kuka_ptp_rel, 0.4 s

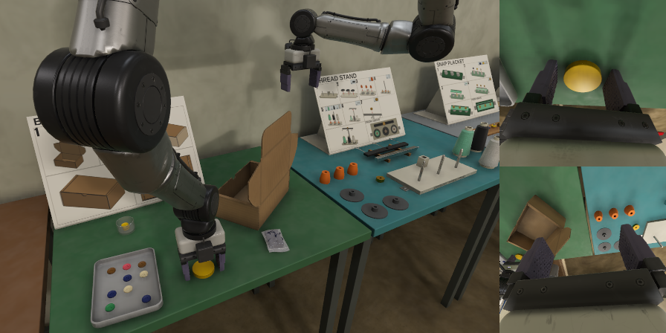R joints 8 33 -38 115 30 -99 45, 350 -201 299, 0 0 -100, 0 -100 0, 94. L joints -27 23 -34 78 2 -43 33, 56 241 13, 0 0 -100, -11 -99 0, 66. Torso joints 713. Base. Camera -447 379 541, 78 -40 -48, -45 -89 0

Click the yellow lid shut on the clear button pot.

L: PTP_REL {A1 0.04, A2 -0.05, A3 -0.01, A4 -0.11, A5 -0.01, A6 0.08, A7 0.00}
L: GRIP(36.7)
